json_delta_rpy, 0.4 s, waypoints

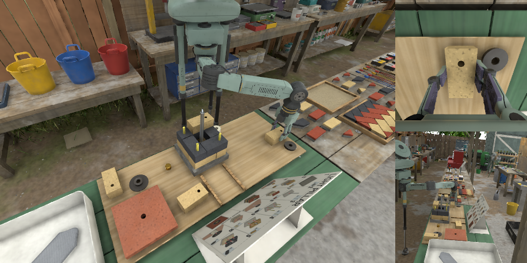R 695 318 52, 0 0 -100, 91 42 0, 54. Base. Camera 1303 -182 715, -70 9 -70, 12 99 1

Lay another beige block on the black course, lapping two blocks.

{"arm": {"position": {"x": 0.2, "y": -1.1, "z": 29.1}, "rotation": {"roll": 0.1, "pitch": -0.4, "yaw": -0.5}, "grip": 0.37}, "base": {"forward": 0.1, "left": -0.1, "turn_left": 0.0}}
